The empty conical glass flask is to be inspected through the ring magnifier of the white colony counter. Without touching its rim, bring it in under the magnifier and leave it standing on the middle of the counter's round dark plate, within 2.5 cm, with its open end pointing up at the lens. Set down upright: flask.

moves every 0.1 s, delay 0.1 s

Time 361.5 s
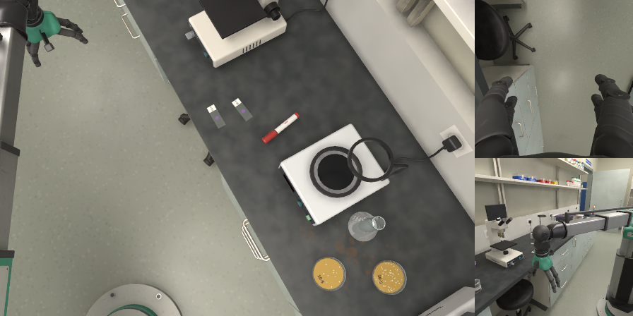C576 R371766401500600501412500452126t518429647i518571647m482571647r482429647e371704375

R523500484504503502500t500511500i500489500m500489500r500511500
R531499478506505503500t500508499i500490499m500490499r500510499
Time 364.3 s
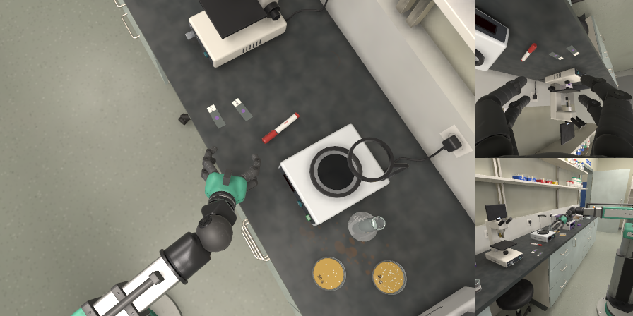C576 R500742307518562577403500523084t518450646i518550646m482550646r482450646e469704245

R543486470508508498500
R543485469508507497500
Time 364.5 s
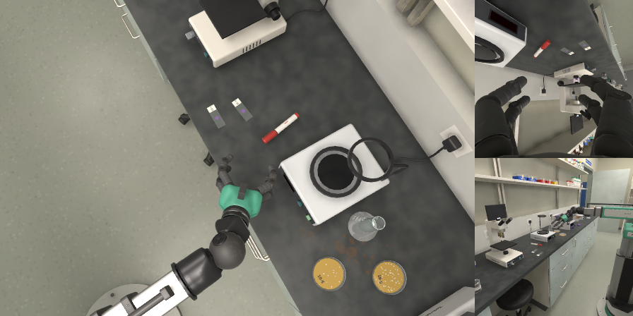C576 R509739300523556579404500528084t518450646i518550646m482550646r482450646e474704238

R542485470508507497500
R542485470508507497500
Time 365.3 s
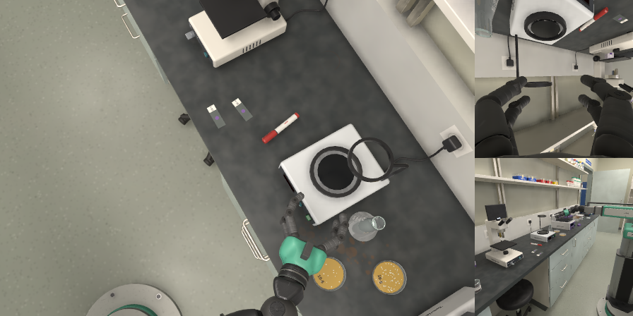C576 R547724273545533583412500548084t518450646i518550646m482550646r482450646e496704214

R542484471507507496500
R542483471507507495500
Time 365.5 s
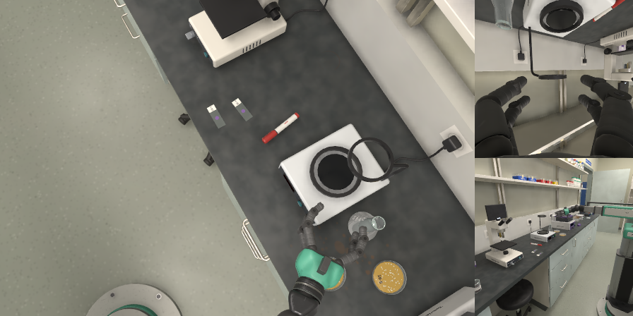C576 R556721266550527582415500552084t518450646i518550646m482550646r482450646e502704209

R537484474507507495500
R531486477506506496500
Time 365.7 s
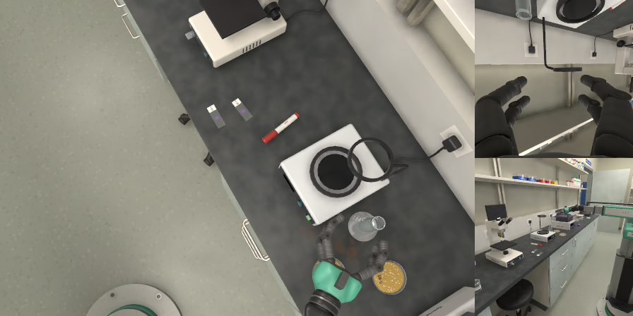C576 R565717260555521581417500556084t518450646i518550646m482550646r482450646e507704205

R524490483504504497500
R518493488503503498500
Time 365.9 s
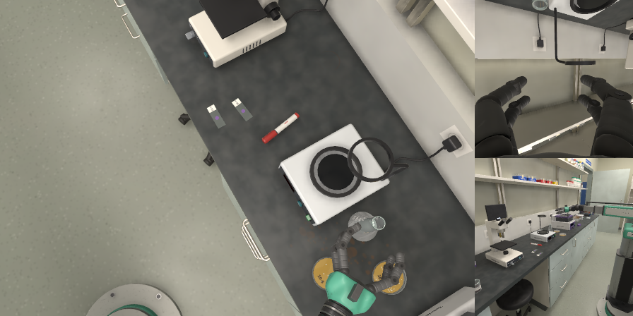C576 R571715256558517580419500559084t518450646i518550646m482550646r482450646e510704202

R511495493502502499500
R504497497501501499500
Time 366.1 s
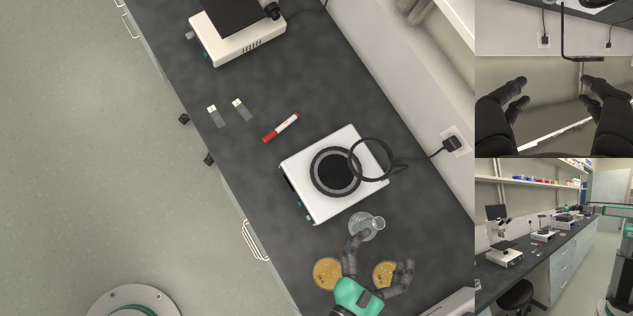C576 R573713254559515579420500560084t518450646i518550646m482550646r482450646e512704201

hold
hold
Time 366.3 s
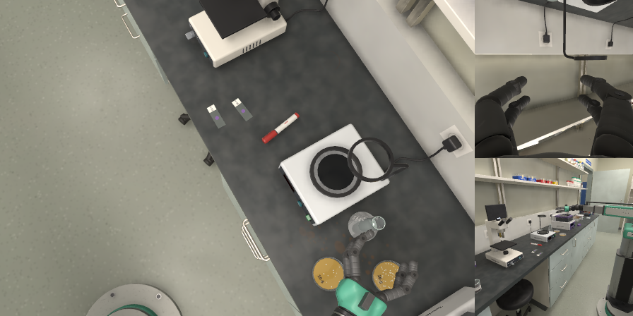C576 R573713254560515579420500560084t518450646i518550646m482550646r482450646e512704201

hold
R500502500
R500506500e500505500
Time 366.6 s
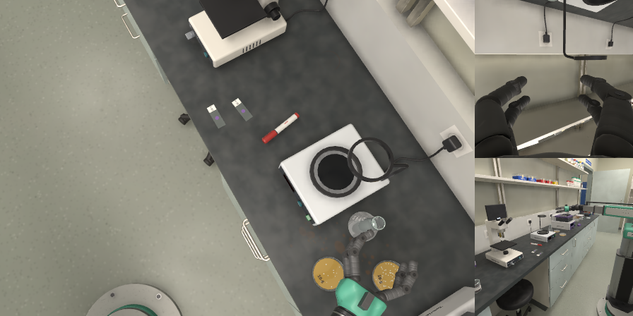C576 R573713254560515579420500560084t518450646i518550646m482550646r482450646e512704201

R500510500e500510500
R500515500e500515500
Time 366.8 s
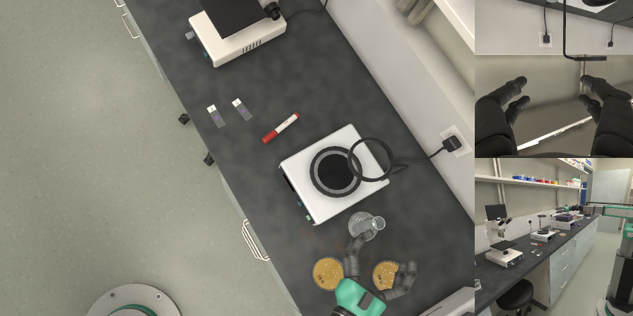C576 R573715254560515579420500560084t518450646i518550646m482550646r482450646e512706201

R500520500e500519500
R500525500e500522501
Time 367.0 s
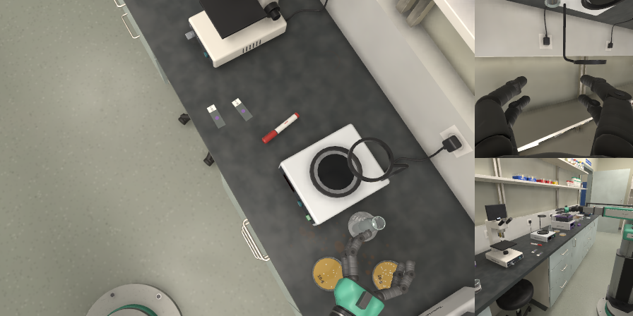C576 R573718254560515579420500560084t518450646i518550646m482550646r482450646e512711201

R500528500e500522501
R500527500e500522501
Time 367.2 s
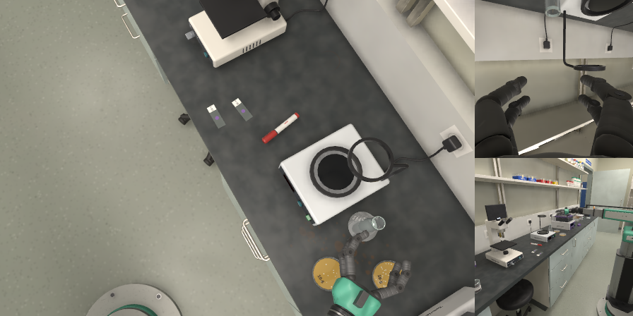C576 R573724254560516579420500560084t518450646i518550646m482550646r482450646e512716201

R500526500e500522500
R500524500e500522500
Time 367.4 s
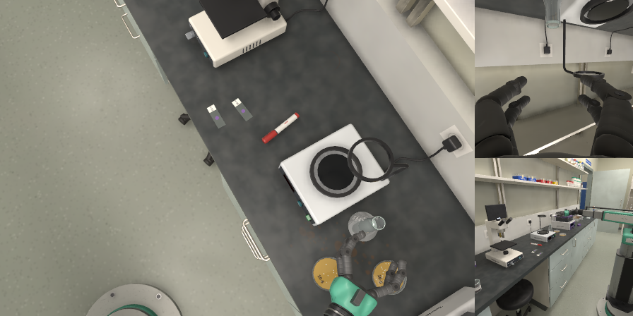C576 R573729254560516579420500560084t518450646i518550646m482550646r482450646e512721201

R500525500e500522500
R500525500e500521500
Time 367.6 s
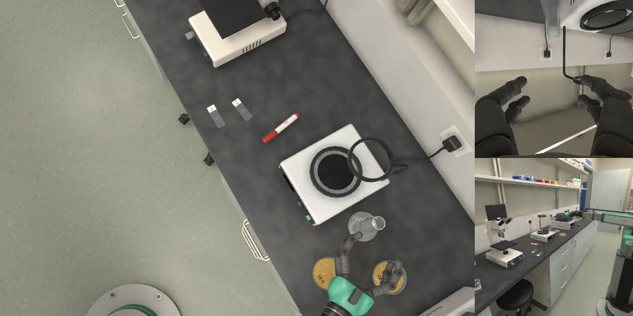C576 R573734254560516579420500560084t518450646i518550646m482550646r482450646e512726201

R500524500e500522500
R500524500e500522500
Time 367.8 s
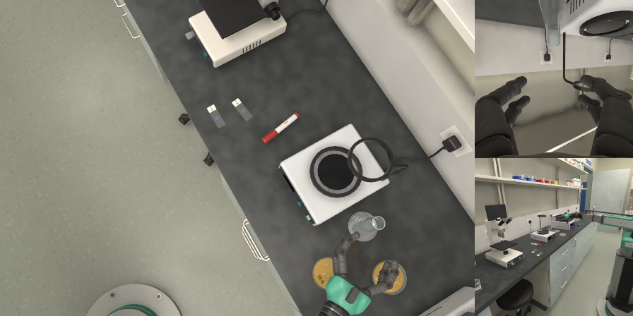C576 R573740254560517579420500560084t518450646i518550646m482550646r482450646e512731201

R500525500e500521500
R500525500e500522500
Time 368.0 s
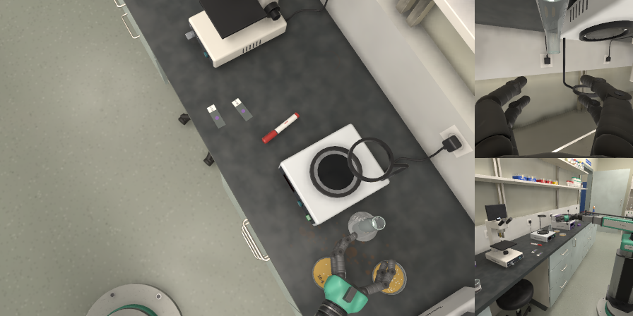C576 R573745254560516579420500560084t518450646i518550646m482550646r482450646e512736201

R500523500e500522500
R500524500e500522500
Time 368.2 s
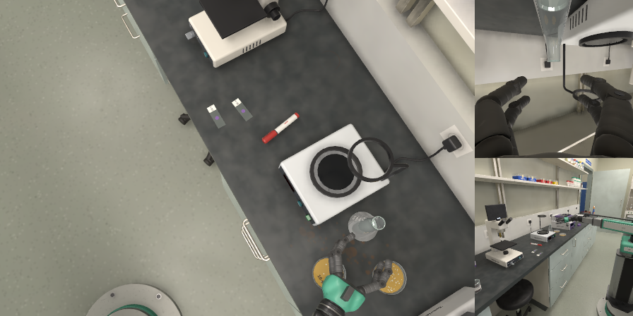C576 R573750254560516579420500560084t518450646i518550646m482550646r482450646e512741201

R500525500e500522500
R500524500e500522500
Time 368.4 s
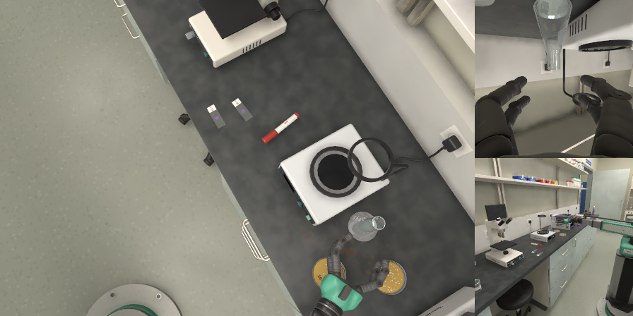C576 R573754254560516579420500560084t518450646i518550646m482550646r482450646e512746201

R500524500e500522500
R500524500e500522500
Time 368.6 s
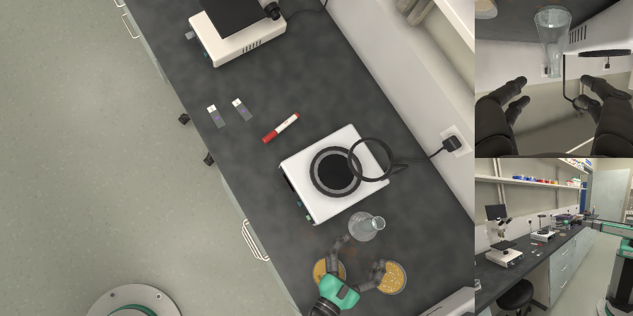C576 R573759254560516579420500560084t518450646i518550646m482550646r482450646e512751201

R500522500e500522500
R500518500e499521500
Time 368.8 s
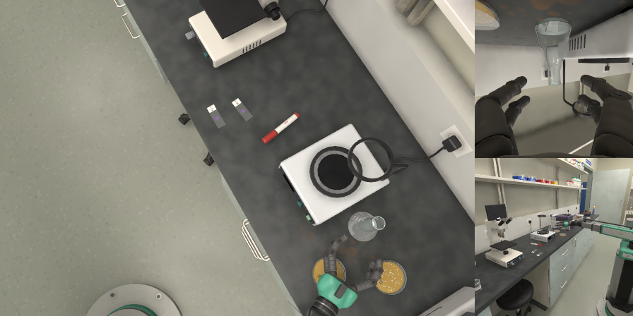C576 R573764254560516579420500560084t518450646i518550646m482550646r482450646e512756201

R500513500e499515500
R500506500e500507500
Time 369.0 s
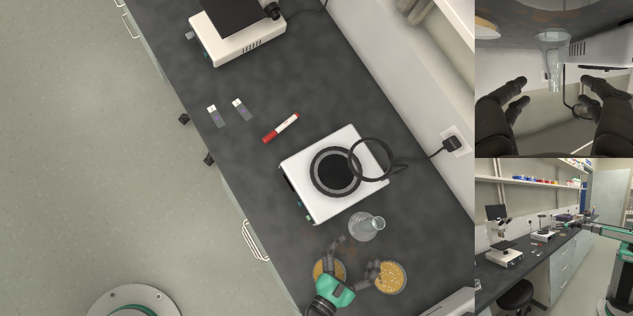C576 R573768254560515579420500560084t518450646i518550646m482550646r482450646e512759201

hold
hold
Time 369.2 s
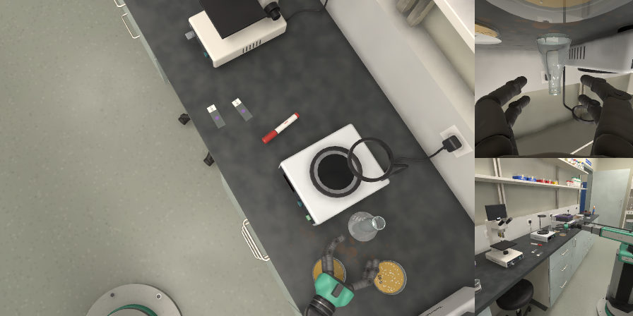C576 R573769254560515579420500560084t518450646i518550646m482550646r482450646e512760201

R504501505500500501500
R508503512499500501500t500502500i500499500m500499500r500501500
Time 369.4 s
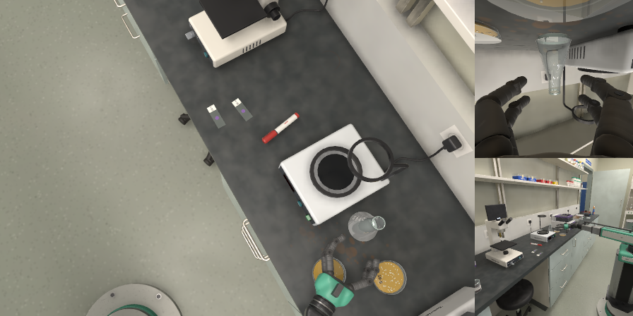C576 R574769255560515579420500560084t518450646i518550646m482550646r482450646e513760201

R513504519498500501500t500501500i500498500m500498500r500502500
R516504523t500504500i500496500m500496500r500504500
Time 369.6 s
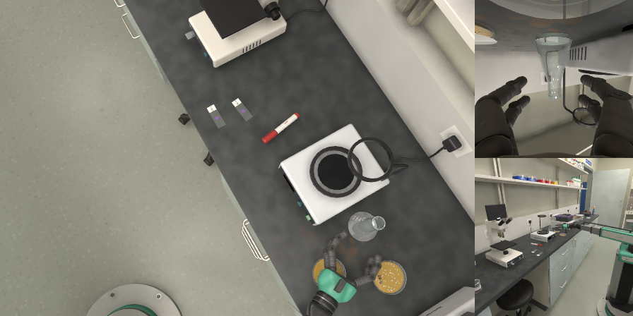C576 R577770259560516579420500560083t518451646i518550646m482550646r482450646e516760205

R516503523499501501500i500495500m500495500r500505500
R515503520t500502500i500497500m500497500r500503500
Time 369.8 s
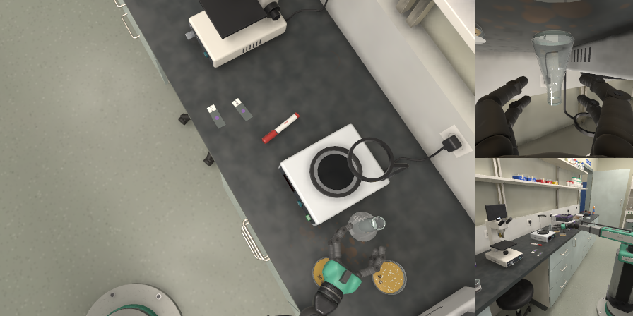C576 R580771264560518578421500561078t518453646i518547646m482547646r482453646e519760210

R512502517t500502500i500496500m500496500r500504500
R510501514500500500500t500502500i500495500m500495500r500505500
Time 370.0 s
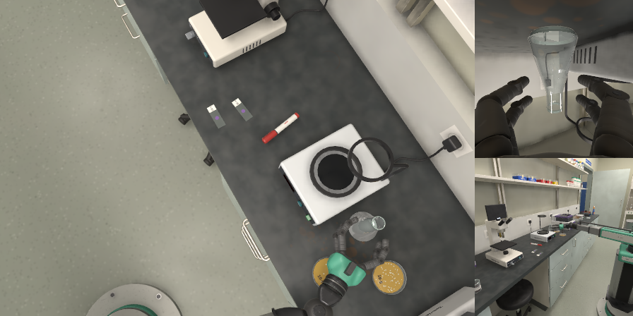C576 R583771268560518578421500561075t518454646i518546646m482546646r482454646e522760213

R507500510t500503500i500495500m500495500r500505500
R505500507t500504500
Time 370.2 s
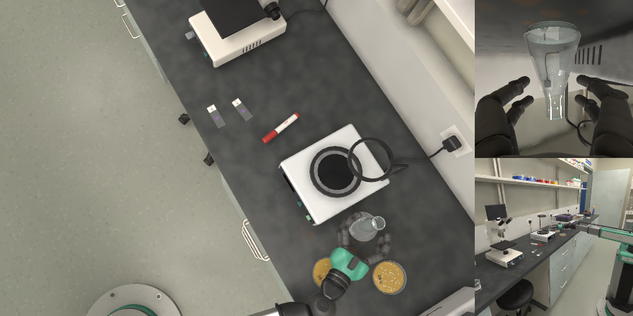C576 R585771270560518578421500561070t518456646i518542646m482542646r482458646e524760215

R503500504i500496500m500496500r500504500
Rt500507500i500490499m500490499r500510499
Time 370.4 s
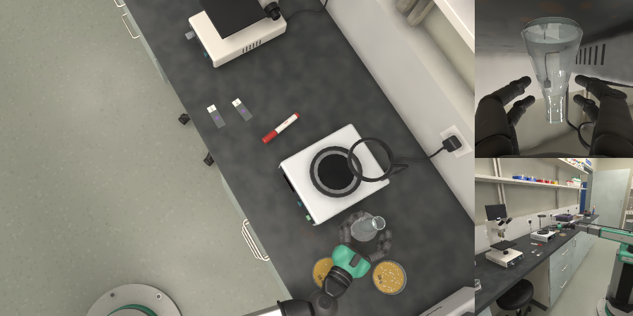C576 R586771271560518578421500561066t518458646i518541646m482541646r482459646e525760216

Rt500502500i500497500m500497500r500503500
Rt500507499i500492499m500492499r500508499
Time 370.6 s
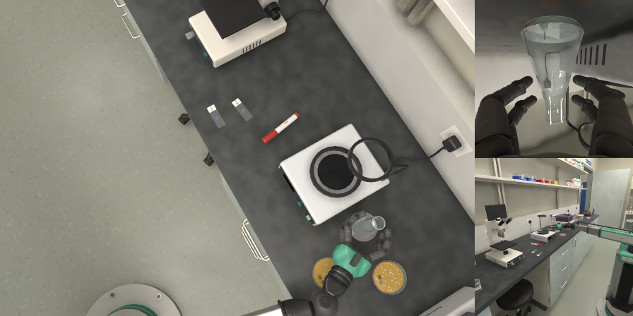C576 R586771271560518578421500561058t518461646i518535646m482535646r482465646e525760216

Rt500505501i500496501m500496501r500504501
Rt500505501
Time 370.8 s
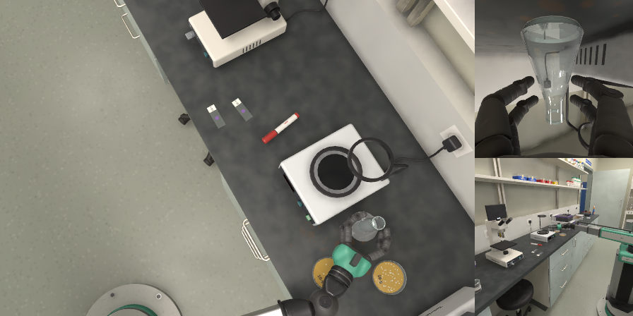C576 R586771271560518578421500561052t518465646i518533646m482533646r482467646e525760216

Rt500504501i500496501m500496501r500504501
Rt500505500i500495500m500495500r500505500
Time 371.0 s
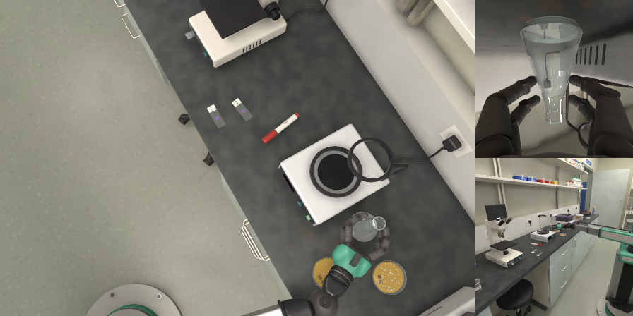C576 R586771271560518578421500561049t518467647i518532647m482531647r482469647e525760216

Rt500501500i500499500m500495500r500505500
Rm500494500r500506500
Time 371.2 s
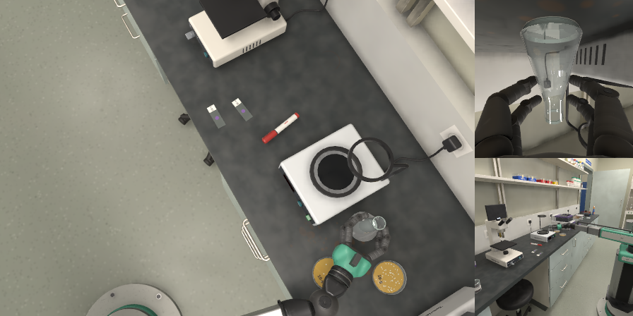C576 R586771271560518578421500561048t518467647i518531647m482528647r482472647e525760216

Rm500495500r500505500
Rm500495500r500506500
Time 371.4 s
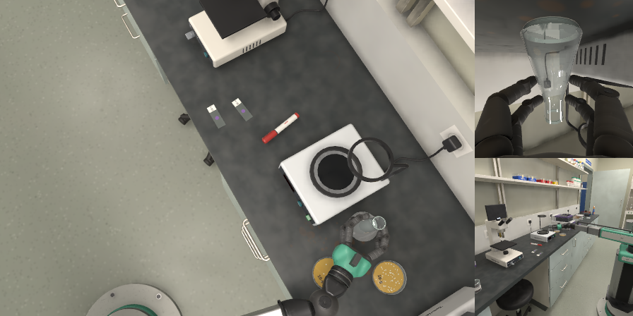C576 R586771271560518578421500561049t518467647i518532647m482525647r482475647e525760216

Rm500494500r500506500
Rm500495500r500501500
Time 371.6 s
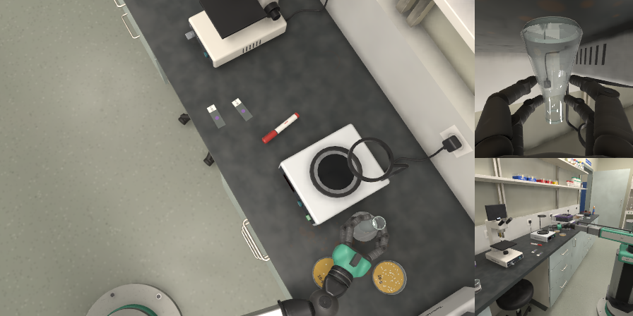C576 R586771271560518578421500561049t518467647i518532647m482522647r482476647e525760216

Rt500503499i500497499m500498499r500503499
Rt500508498i500490498m500492497r500510497
Rt500512497i500484496m500486494r500517494
Rt500513497i500481495m500482494r500519493
hold
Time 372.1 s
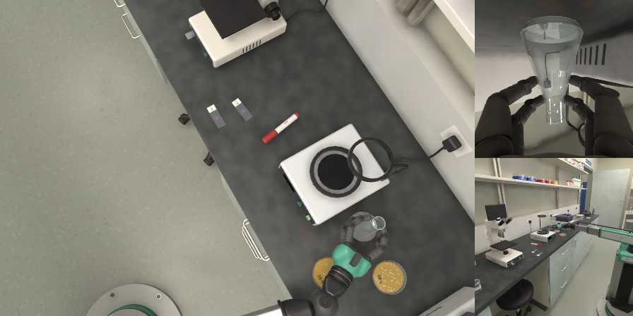C576 R586771271560518578421500561045t518469646i518530646m482521646r482478646e525760216

Rm500483494r500517494
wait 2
R500498500e500496499
R500492500e500491499
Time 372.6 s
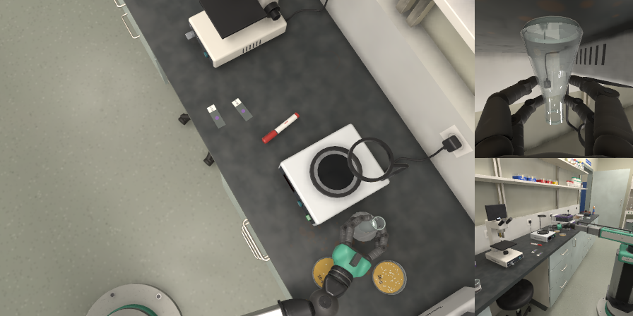C576 R586771271560518578421500561045t518469646i518530646m482521646r482478646e525760216

R500484500e500484499
R499478500e500480499
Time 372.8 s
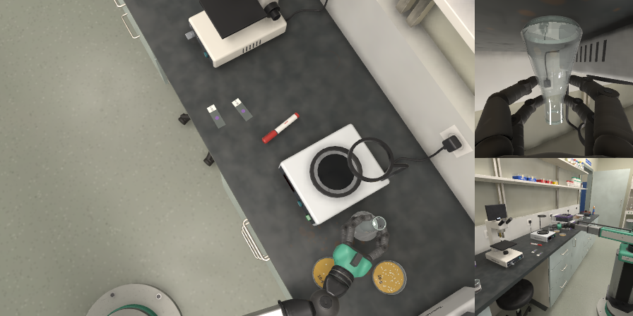C576 R586768271560518578421500561045t518469646i518530646m482520646r482478646e525757216

R500473500e500478499
R500472500e500478499
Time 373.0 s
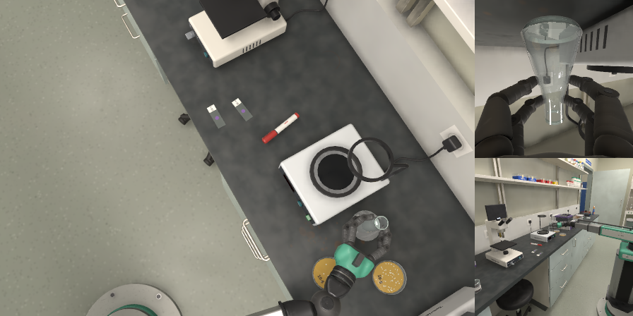C576 R586762271560517578421500561045t518469646i518530646m482520646r482478646e525752216

R500474500e500478499
R500476500e500479499
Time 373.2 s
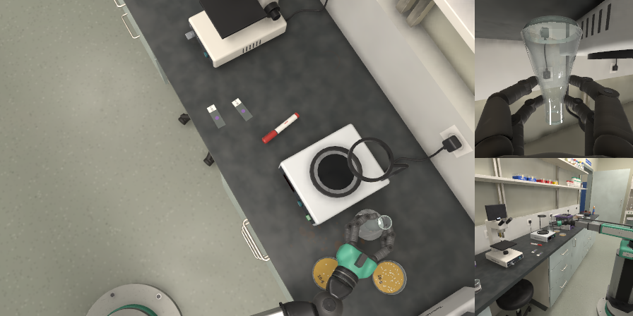C576 R586757271560517578421500561045t518469646i518530646m482520646r482478646e525747216

R500476500e500478499
R500475500e500478499
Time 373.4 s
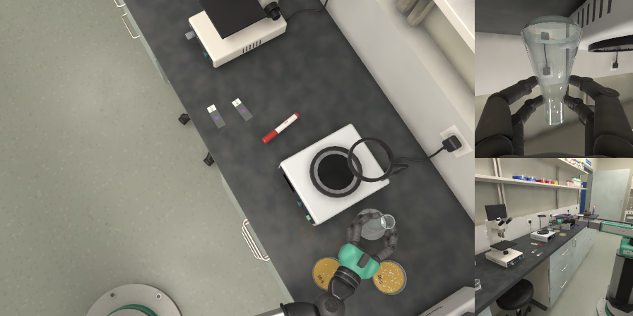C576 R586752271560517578421500561045t518469646i518530646m482520646r482478646e525742216

R500476500e500478499
R500481500e501478500
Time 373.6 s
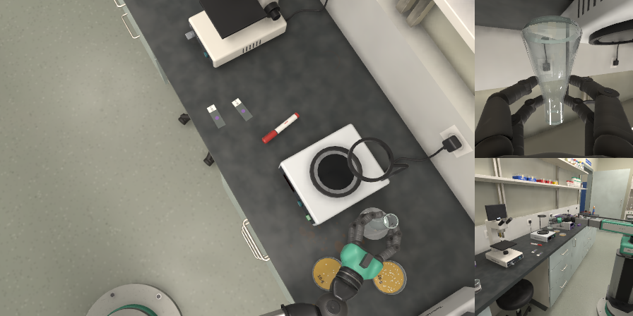C576 R586747271560517578421500561045t518469646i518530646m482520646r482478646e525736216

R500489500e501485500
Re500495500
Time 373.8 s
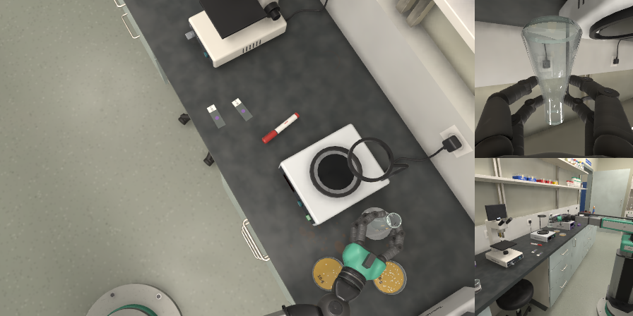C576 R586744271560518578421500561045t518469646i518530646m482520646r482478646e525733216

hold
hold
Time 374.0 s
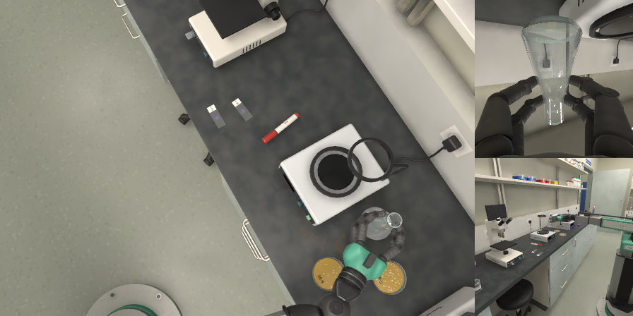C576 R586744271560518578421500561045t518469646i518530646m482520646r482478646e525733216

hold
R496500505
R492500512
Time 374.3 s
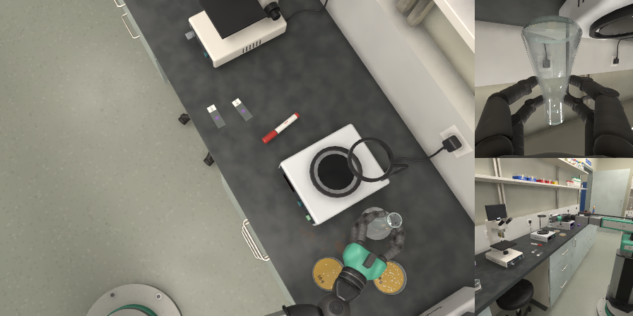C576 R586744271560518578421500561045t518469646i518530646m482520646r482478646e524733217

R488500519
R485500525499499500500
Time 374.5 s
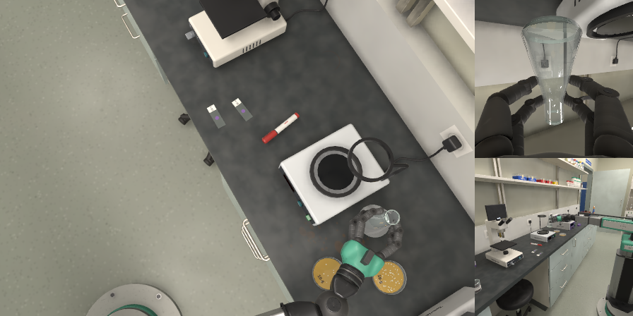C576 R584744275560518578421500561045t518469646i518530646m482520646r482478646e522733221

R481500531
R478500536
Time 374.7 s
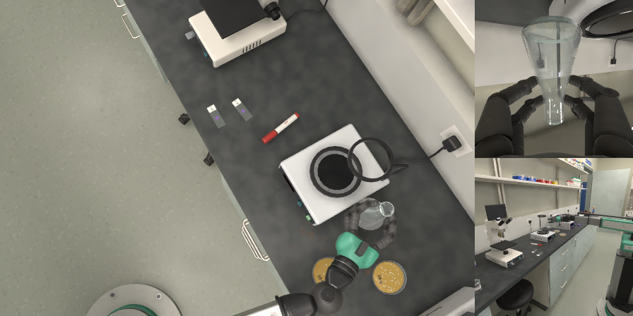C576 R580744281559518578420500560045t518469646i518530646m482520646r482478646e519733226

R478500537
R479500534500500501500
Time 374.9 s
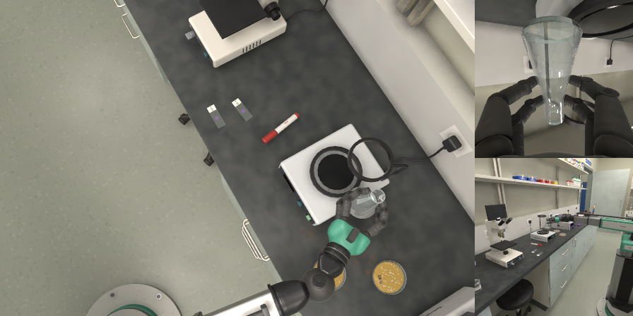C576 R575744289559519578420500560045t518469646i518530646m482520646r482478646e515733234

R481500530
R484500526
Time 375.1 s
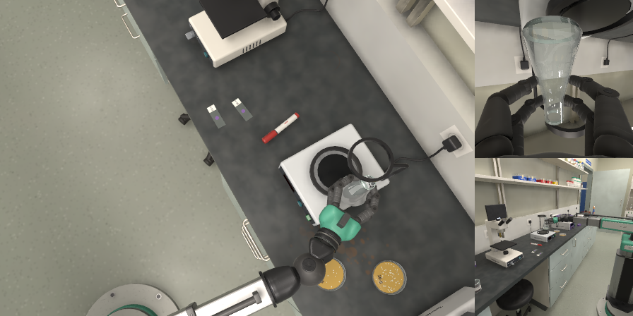C576 R571745297559519578420500561045t518469646i518530646m482520646r482478646e511733239

R487500522
R489500518
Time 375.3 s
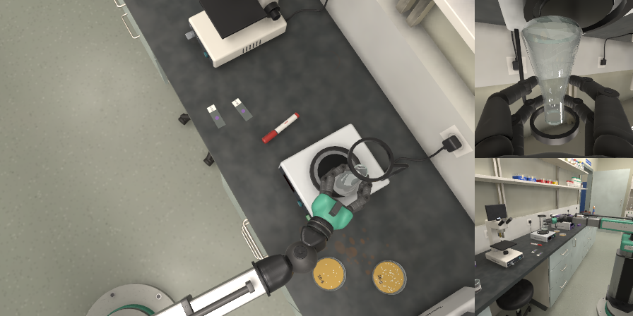C576 R568745302559519578420500561045t518469646i518530646m482520646r482478646e508733244

R491500514
R495500509
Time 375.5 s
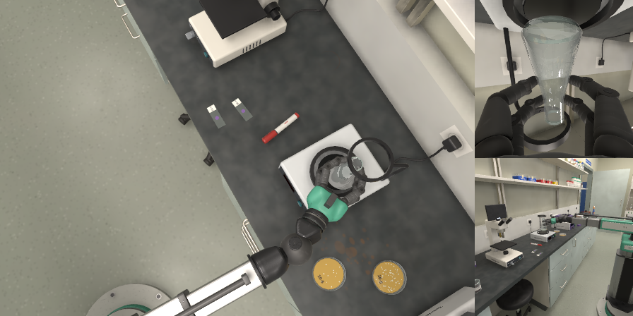C576 R566745306559519578420500561045t518469646i518530646m482520646r482478646e507733247

R497500504
hold
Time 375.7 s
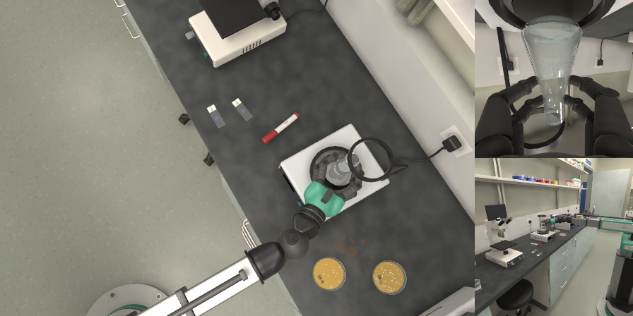C576 R565745308559519578420500561045t518469646i518530646m482520646r482478646e506733248

R500499500
hold
